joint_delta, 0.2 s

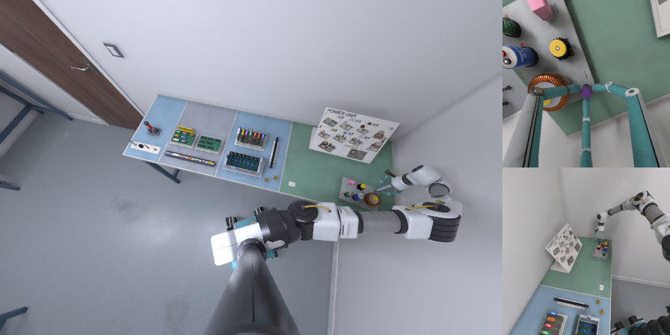R joints 55 114 -109 61 -46 56 -162, 55 -849 909, 0 0 -100, 3 -100 0, 28, tips 0 -20 200, 17 10 199, -18 10 200. Torso joints 428. Base. Camera 32 -30 1927, 35 -9 -93, -27 -96 -1

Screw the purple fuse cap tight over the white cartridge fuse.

R500500501500500501500490t500505500i496498500m505497500
